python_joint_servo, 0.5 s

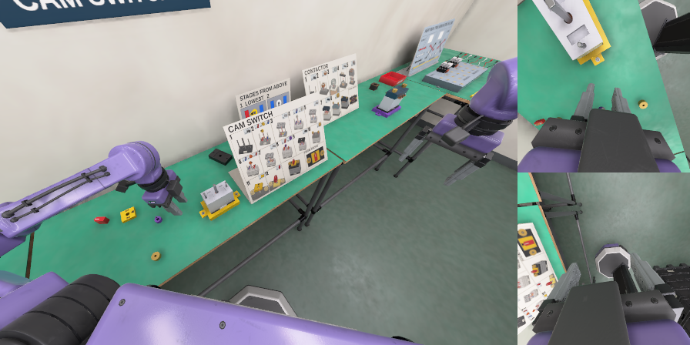R joints 149 60 44 97 77 118 -153, 480 -359 258, 0 0 -100, -64 -76 0, 94. L joints 139 95 45 137 -50 -110 -5, 346 305 98, 1 -12 -99, -100 -9 0, 35. Torso joints 726. Base. Camera 125 14 587, 63 10 -77, 16 -99 0
right.servo_j([2.602, 1.046, 0.773, 1.689, 1.343, 2.053, -2.663])
right.gripper.move(0.094)
left.servo_j([2.420, 1.660, 0.790, 2.393, -0.871, -1.918, -0.094])
left.gripper.move(0.035)
torso.move(0.726)
base.move(0.000, 0.000, 0.000)

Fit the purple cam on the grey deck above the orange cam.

right.servo_j([2.602, 1.047, 0.773, 1.689, 1.342, 2.052, -2.664])
left.servo_j([2.410, 1.965, 0.762, 2.189, -0.815, -2.223, -0.976])
base.move(0.000, 0.000, -0.001)
